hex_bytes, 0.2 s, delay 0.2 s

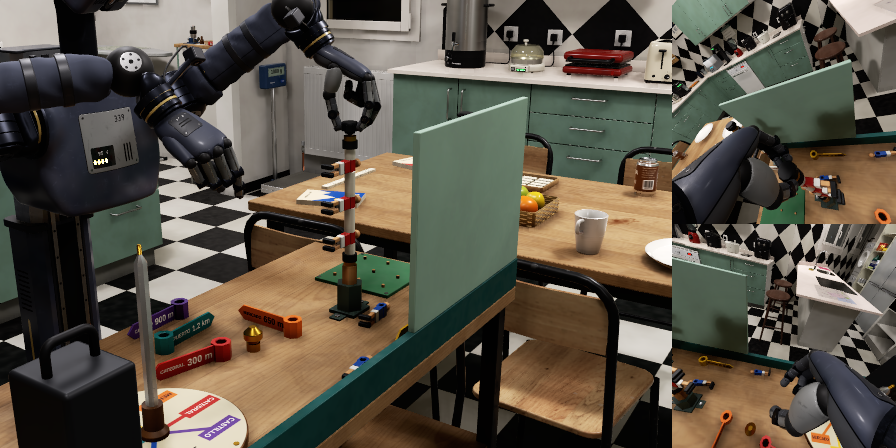R -164 307 1154, 29 91 28, 69 0 -72, 17, tips 15 24 124, 15 70 125, 7 44 74, -10 40 66, -21 39 60. L 24 246 1354, -2 99 -14, -99 0 10, 23, tips 16 -27 125, 24 -65 125, 6 -65 125, -10 -43 56, -22 -42 51. Base. Camera 600, 0 30 95, 100 0 0

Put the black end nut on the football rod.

800800800800800800D238008008008008008008008008008008008008008008008077FF80275F807CB4EB4800800800800800800800800800800800800800800800800800800
